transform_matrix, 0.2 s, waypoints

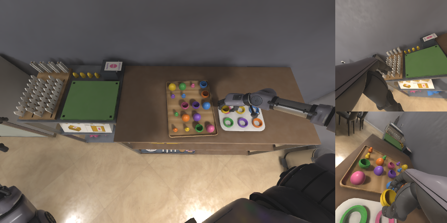R 330 -487 96, 0 -1 -100, 77 64 -1, 41, tips 15 19 124, 23 74 125, 5 75 125, -12 41 58, -27 38 53. L 594 425 365, 0 0 -100, -100 0 0, 96, tips 15 12 123, 26 -105 124, 5 -106 125, -16 -106 122, -40 -102 103. Camera 210 -28 851, 33 -19 -92, -49 -87 0
right matrix: -0.638 0.770 0.001 0.330 0.770 0.638 -0.009 -0.487 -0.008 -0.005 -1.000 0.096; gripper: 0.041; thumb: 0.015 0.019 0.124; index: 0.023 0.074 0.125; middle: 0.005 0.075 0.125; ring: -0.012 0.041 0.058; little: -0.027 0.038 0.053
left matrix: 0.000 -1.000 -0.001 0.594 -1.000 0.000 -0.001 0.425 0.001 0.001 -1.000 0.365; gripper: 0.096; thumb: 0.015 0.012 0.123; index: 0.026 -0.105 0.124; middle: 0.005 -0.106 0.125; ring: -0.016 -0.106 0.122; little: -0.040 -0.102 0.103

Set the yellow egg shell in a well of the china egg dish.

right matrix: -0.696 0.718 0.006 0.317 0.718 0.696 -0.001 -0.534 -0.005 0.003 -1.000 0.096; gripper: 0.027; thumb: 0.016 0.030 0.122; index: 0.022 0.068 0.124; middle: 0.005 0.069 0.123; ring: -0.012 0.042 0.056; little: -0.027 0.039 0.051
left matrix: 0.000 -1.000 0.000 0.594 -1.000 0.000 0.000 0.426 0.000 0.000 -1.000 0.366
